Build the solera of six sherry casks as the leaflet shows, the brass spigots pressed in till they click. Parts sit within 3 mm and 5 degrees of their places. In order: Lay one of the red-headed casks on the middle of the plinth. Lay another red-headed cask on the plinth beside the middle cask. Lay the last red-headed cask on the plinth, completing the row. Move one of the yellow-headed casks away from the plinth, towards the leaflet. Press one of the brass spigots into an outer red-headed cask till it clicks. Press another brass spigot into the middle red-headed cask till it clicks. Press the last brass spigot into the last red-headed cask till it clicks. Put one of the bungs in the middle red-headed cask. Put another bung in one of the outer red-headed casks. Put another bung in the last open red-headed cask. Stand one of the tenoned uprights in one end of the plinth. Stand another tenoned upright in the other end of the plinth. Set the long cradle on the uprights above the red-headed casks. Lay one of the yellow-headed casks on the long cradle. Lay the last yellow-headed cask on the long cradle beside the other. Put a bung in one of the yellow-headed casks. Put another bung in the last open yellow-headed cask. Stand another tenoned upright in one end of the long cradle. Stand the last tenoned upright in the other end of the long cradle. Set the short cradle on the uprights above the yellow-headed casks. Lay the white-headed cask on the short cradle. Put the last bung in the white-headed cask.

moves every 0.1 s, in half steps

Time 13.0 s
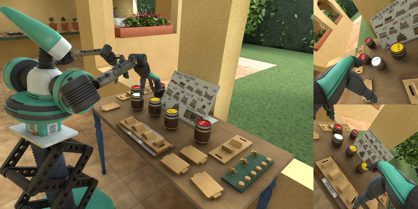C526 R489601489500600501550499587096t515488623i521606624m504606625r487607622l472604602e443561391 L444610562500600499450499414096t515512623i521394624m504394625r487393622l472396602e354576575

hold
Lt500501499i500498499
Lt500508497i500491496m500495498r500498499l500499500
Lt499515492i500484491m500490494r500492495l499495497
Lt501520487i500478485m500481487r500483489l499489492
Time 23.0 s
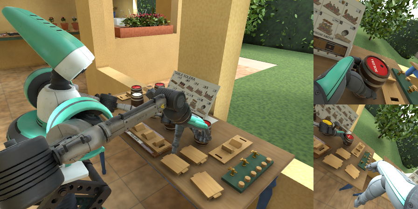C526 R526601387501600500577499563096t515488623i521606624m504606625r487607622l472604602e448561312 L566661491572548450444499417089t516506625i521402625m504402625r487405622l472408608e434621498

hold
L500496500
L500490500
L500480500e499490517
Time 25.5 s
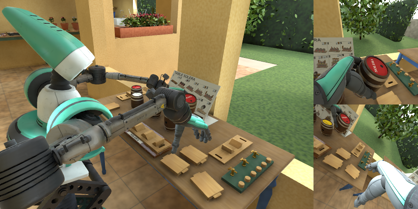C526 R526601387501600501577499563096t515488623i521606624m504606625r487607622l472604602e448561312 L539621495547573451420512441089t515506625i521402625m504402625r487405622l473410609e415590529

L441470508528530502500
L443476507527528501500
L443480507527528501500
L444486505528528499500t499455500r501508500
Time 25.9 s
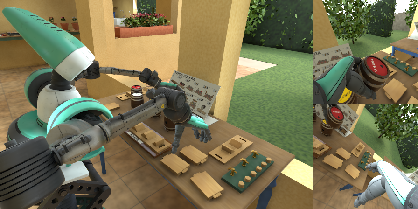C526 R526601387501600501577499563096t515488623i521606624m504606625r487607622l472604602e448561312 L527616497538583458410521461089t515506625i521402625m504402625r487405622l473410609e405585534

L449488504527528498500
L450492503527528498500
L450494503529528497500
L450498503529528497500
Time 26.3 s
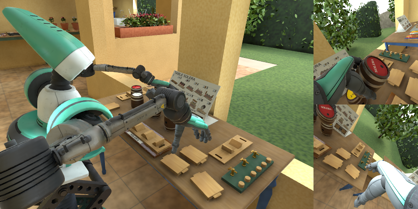C526 R526601387501600501577499563096t515488623i521606624m504606625r487607622l472604602e448561312 L516615498532589469406529485089t514506625i521402625m504402625r487405621l473410609e396583536

L453502503527528495500e462494508
L454504502527526495500e461490507
L454506502527526495500
L454508502527526495500
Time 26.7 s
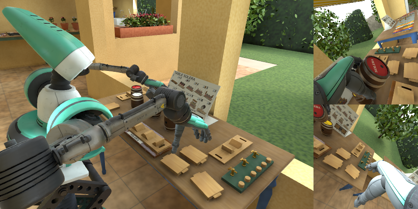C526 R526601387501600501577499563096t515488623i521606624m504606625r487607622l472604602e448561312 L507616499532593482406534509089t514506625i521402625m504402625r487405621l473410609e388582538

L457514502529526494500
L459516501529526494500t501455500r501509501
L459518501529526494500
L457522502527526495500
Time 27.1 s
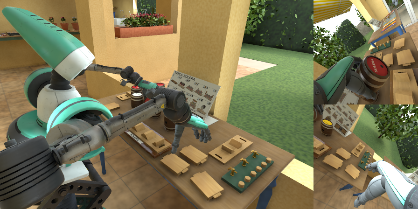C526 R526601387501600500577499563096t515488623i521606624m504606625r487607622l472604602e448561312 L498620500534594495412534534089t515506625i521402625m504403625r487405622l473410609e381583539

L459524501527526495500
L460528502529526494500
L462534501529526494500
L462542501527526495500
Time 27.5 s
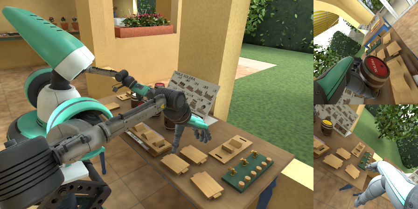C526 R526601387501600501577499563096t515488623i521606624m504606625r487607622l472604602e448561312 L490627501539592508422528556089t515506625i521402625m504403625r487405622l473410609e373585539

L462548501527526495500
L464558501526524494500
L469566500522520495500
L477566498516514497500e486514499
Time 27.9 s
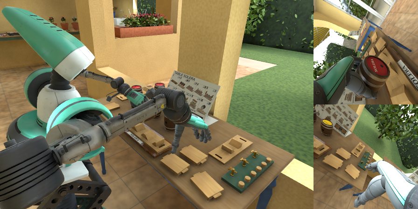C526 R526601387501600501577499563096t515488623i521606624m504606625r487607622l472604602e448561312 L483638502545587517434520572089t516506625i521402625m504403625r487405622l473410609e367589538

L486558499510510499500e497510500
L493540498e500508500
L497526500502502499500e504508499
L499512498
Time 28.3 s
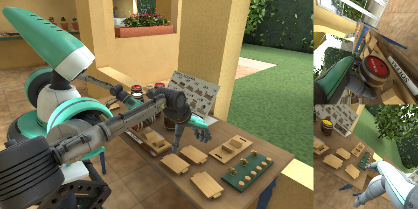C526 R526601387501600500577499563096t515488623i521606624m504606625r487607622l472604602e448561312 L481648502547586519437517576089t516506625i521402625m504403625r487405622l473410609e367591538

L499504498
hold
L498498501
Lt498455500m501517500r501507500
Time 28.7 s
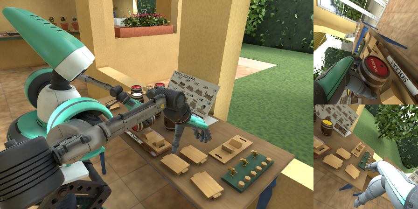C526 R526601387501600500577499563096t515488623i521606624m504606625r487607622l472604602e448561312 L481649502547586519437517576089t516506625i521402625m504403625r487405622l473410609e367592538

L500498500
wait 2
L500500500
L500504500
L500510500503500500500
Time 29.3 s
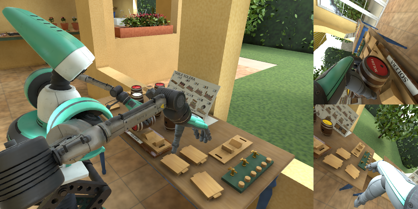C526 R526601387501600500577499563096t515488623i521606624m504606625r487607622l472604602e448561312 L481650502547586519437517576089t516506625i521402625m504403626r488405622l473410609e367592538

L500514500
L500516500
L500516500
L500514500
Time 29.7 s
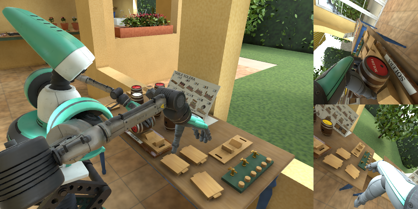C526 R526601387501600500577499563096t515488623i521606624m504606625r487607622l472604602e448561312 L481653502547586520437516576089t516506625i521402625m504403626r488405622l473410609e368593538

L500512500503500500500
L499508498
L499506498
hold
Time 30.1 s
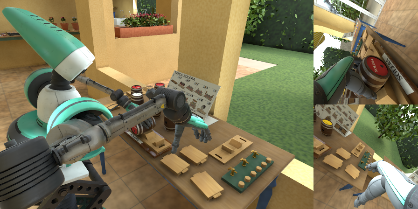C526 R526601387501600500577499563096t515488623i521606624m504606625r487607622l472604602e448561312 L481656502547586521437515576089t516506625i521402625m504403626r488405622l473410609e369594538

L500502500
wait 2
Lt498467502i499520501m501513500r501506500
Lt499489502i499507501m500504500r500502500l500499500
Lt500501500i500499500m500499500r500499500
L498500501t500502499i500499500m500499500r500499500
Lt500501499i500498500m500498500r500498500l500498499
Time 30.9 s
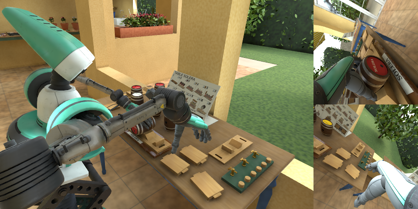C526 R526601387501600500577499563096t515488623i521606624m504606625r487607622l472604602e448561312 L481656502547586521437515576094t515509624i521400625m504400626r487404621l473409609e369594538

Lt500501498i500498500m500498500r500498500l500497499
Lm500498500r500497500
L497498500t500502499
L497496500t500499501r500499500
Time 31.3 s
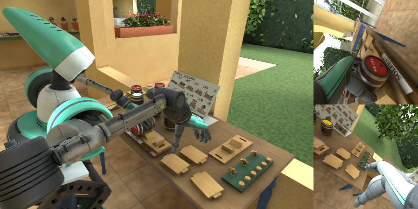C526 R526601387501600500577499563096t515488623i521606624m504606625r487607622l472604602e448561312 L481656502547586521437515576096t515510622i521398624m504399626r487401621l473406608e369594538

L496492498t500497502
L490484498t500496502
L483476499m500499500l500499500
L477468498t500501500i500495499m500495500r500494500l500495498
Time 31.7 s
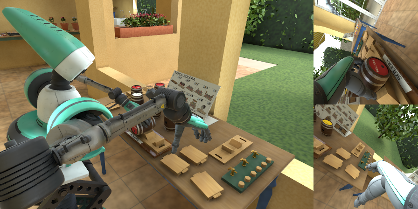C526 R526601387501600500577499563096t515488623i521606624m504606625r487607622l472604602e448561312 L479652502547586521437515576094t515507624i521397624m504398626r487401621l473406608e366593538

L473462496t500503500l500494497
L471458496t500503499r500493500l499493497
L471458496t500503499l500493496
L476468497t500502499i500501500m500499499l499494497
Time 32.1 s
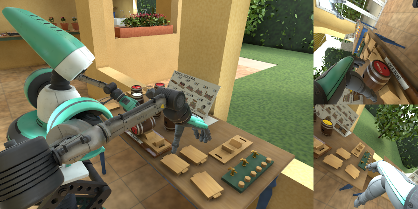C526 R526601387501600501577499563096t515488623i521606624m504606625r487607622l472604602e448561312 L473644501547586522437515576096t515511623i521393623m504394626r487393622l473400604e359591537

L485478497l500495497
L492488499t500502500l499496498
L497494500500498500500
L500498500
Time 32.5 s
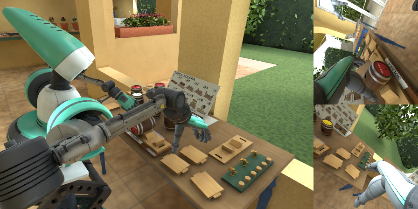C526 R526601387501600500577499563096t515488623i521606624m504606625r487607622l472604602e448561312 L471642501547586522437515576096t515512623i521394624m504393625r487393622l472396602e356590536

hold
hold
L500480500
L501460502498500501500
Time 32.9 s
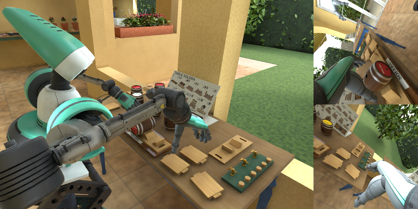C526 R526601387501600500577499563096t515488623i521606624m504606625r487607622l472604602e448561312 L471639501547586522437515576096t515513623i521394624m504393625r487393622l472395602e356590536

L504450502497500503500
L504454502497500503500
L503470500497500503500
hold
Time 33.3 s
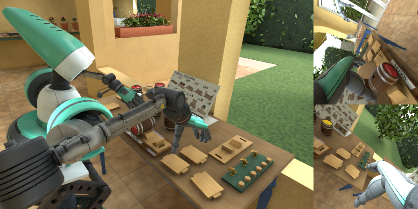C526 R526601387501600500577499563096t515488623i521606624m504606625r487607622l472604602e448561312 L472632501545587520436516576096t515513623i521394624m504393625r487393622l472395602e356588536

hold
hold
B502502496
B509509483
B518518465
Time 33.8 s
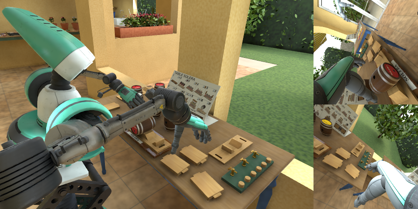C526 R526601385501600501579499562096t515488623i521606624m504606625r487607622l472604602e446561313 L473631501546587519438515577096t515513623i521394624m504393625r487393622l472395602e359587539

B527527449
B534533439
B537535434
B536534434
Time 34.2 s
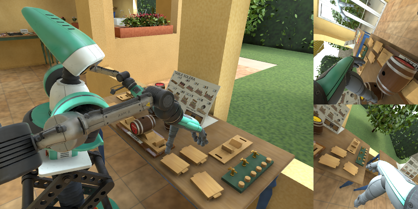C526 R522600384501600500588499548096t515488623i521606624m504606625r487607622l472604602e432561324 L490632507548587511451516586096t515513623i521394624m504393625r487393622l472395602e383588562

B532531440
B525525453
B516516470
hold
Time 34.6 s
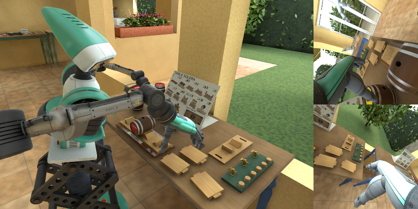C526 R520601383501600500594499535096t515488623i521606624m504606625r487607622l472604602e421561336 L504632509549587504464516592096t515513623i521394624m504393625r487393622l472395602e405587578

hold
hold
hold
hold
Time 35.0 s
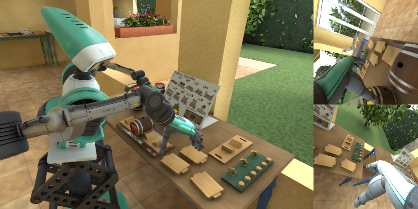C526 R519601381501600500594499535096t515488623i521606624m504606625r487607622l472604602e421561336 L504631508549587505464515592096t515513623i521394624m504393625r487393622l472395602e406587578

hold
hold
hold
hold
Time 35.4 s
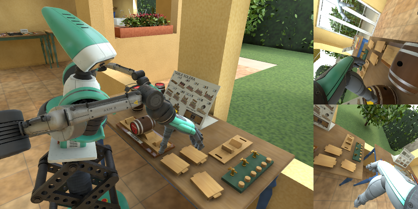C526 R519601382501600500594499535096t515488623i521606624m504606625r487607622l472604602e421561336 L504632508549587504464516592096t515513623i521394624m504393625r487393622l472395602e406587578

hold
hold
L502500506502500499500
L510496521510500497500
